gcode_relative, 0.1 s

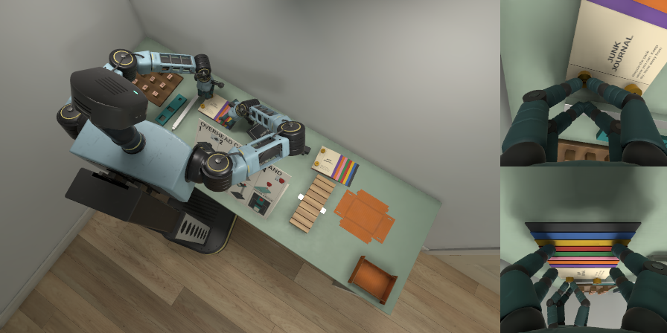R 453 -73 790, 13 56 -82, -98 21 0, 69, tips 18 -43 131, 19 43 131, -19 44 131, -19 -44 131. L 517 66 800, 0 8 -100, -100 -3 0, 4, tips 19 11 129, 19 -9 129, -19 -4 129, -19 5 130. Base. Camera -109 -419 2009, 27 12 -95, 35 -94 -2

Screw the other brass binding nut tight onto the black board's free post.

T1 G91 G1 X0.0 Y0.0 Z0.0 A0.0 B0.0 C0.0 S73.1
T2 G91 G1 X2.1 Y-0.8 Z0.0 A0.1 B0.0 C-6.1 S0.0
